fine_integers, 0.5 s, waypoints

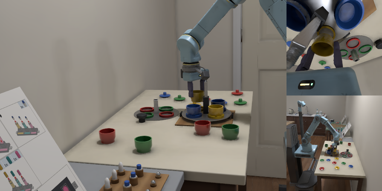R 514 -129 950, 0 0 -100, 57 82 0, 52. Base. Camera 267 1208 1287, 31 -92 -24, -95 -30 -6
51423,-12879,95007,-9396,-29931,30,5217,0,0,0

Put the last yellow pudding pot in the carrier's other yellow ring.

51291,-12971,93762,-9411,-29952,65,4240,0,-9,0
